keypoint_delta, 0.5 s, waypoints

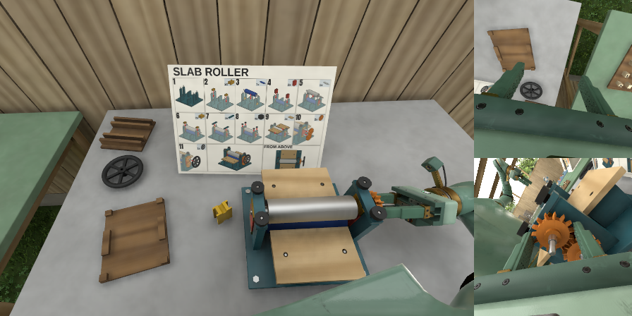R 297 429 205, -100 -1 -6, -5 68 73, 62. L -398 260 89, 0 100 4, -100 0 1, 85. Base. Head -16 52. Camera 551, 0 79 61, 100 0 0

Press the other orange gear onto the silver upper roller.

R497503498500506505500492491 L499500500501501500501501500 B500500500
